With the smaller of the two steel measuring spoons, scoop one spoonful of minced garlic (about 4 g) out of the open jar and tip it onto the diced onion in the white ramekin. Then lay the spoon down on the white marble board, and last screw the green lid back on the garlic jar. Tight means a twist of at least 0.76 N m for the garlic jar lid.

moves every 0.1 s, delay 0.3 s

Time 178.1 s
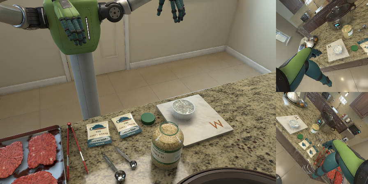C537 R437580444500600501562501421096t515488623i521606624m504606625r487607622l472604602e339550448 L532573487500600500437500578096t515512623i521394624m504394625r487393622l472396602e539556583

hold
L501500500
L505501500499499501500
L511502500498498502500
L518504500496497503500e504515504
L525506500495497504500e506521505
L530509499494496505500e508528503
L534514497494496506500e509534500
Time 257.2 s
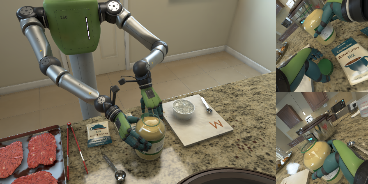C537 R509648381594533494496495400096t516485622i520610622m502604626r487604622l472595607e397621456 L509666420500600500454500589078t515499624i521407625m504406625r487406622l473405607e529631522

hold
hold
hold
Lt500495500i500505500m500505500r500504500l500504501
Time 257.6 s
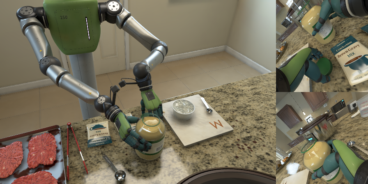C537 R509648381594533494496495400096t516485622i520610622m502604626r487604622l472595607e397621456 L510668420500600500454500589078t515500624i521407625m504406625r487406622l473405607e529631523

Ll500504502
Lt500495500i500505500m500505500r500504500
Lt500495500i500505500m500505500r500504500l500507501
Lt500495500i500505500m500505500r500504500
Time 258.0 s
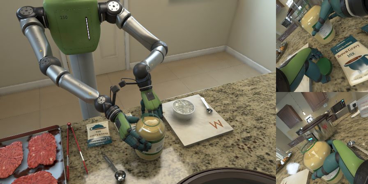C537 R509648381594533494496495400096t516485622i520610622m502604626r487604622l472595607e397621456 L510668420500600500454500589073t515498624i521410625m504409625r487408622l473408608e529631523

Lt500495500i500505500m500505500r500504500l500505500
Lt500495500i500505500m500505500r500505500l500504500
Lt500501500i501500500m500505500r500505500l500504500
Lt501489500i500505500m500502500r500506500l500502500
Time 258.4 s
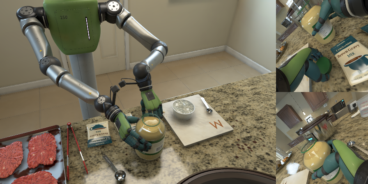C537 R509648381594533494496495400096t516485622i520610622m502604626r487604622l472595607e397621456 L510668420500600500454500589062t515492624i521415625m504415625r487413622l473416609e529631523

Lt501475497i500512499m500504499
Lt503462492i499518497m500508498
Lt502464492i499519497m500510498
Lt503464492i499523497m500513498r500503500l500502500
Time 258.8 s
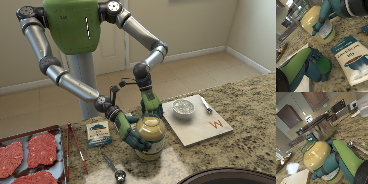C537 R509648381594533494496495400096t516485622i520610622m502604626r487604622l472595607e397621456 L510668420500600500454500589059t515491624i521417625m504417625r488419622l473419609e529631523

hold
Ll500502500
hold
hold
